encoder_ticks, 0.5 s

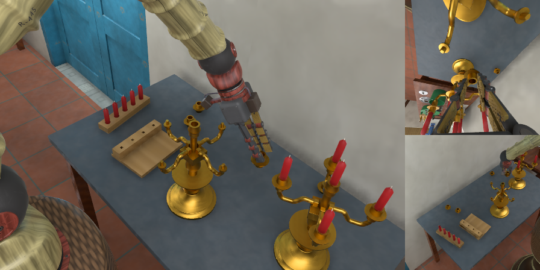R joints -6 6 43 92 -48 36 105, 614 -61 1022, 25 -42 -87, 86 50 0, 26. Torso joints 294. Base. Camera 64 -450 1700, 48 53 -70, 77 -64 4
1980,2119,2537,3091,1498,2458,3242,26,294,0,0,2048

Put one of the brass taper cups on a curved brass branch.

1924,1982,2525,3219,1569,2502,3231,0,294,0,0,2048
